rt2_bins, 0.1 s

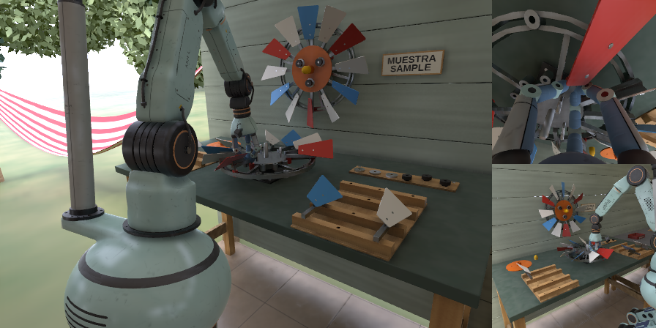R 392 36 86, 6 -4 -100, 21 98 -3, 4, tips 0 -17 145, 5 5 146, -5 5 143. Base. Camera -488 -470 390, 82 48 -31, 49 -87 -6

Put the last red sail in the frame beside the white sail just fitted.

0 128 128 125 128 128 128 198 128 128 128 128 128 128 128 128 128 128 128 128
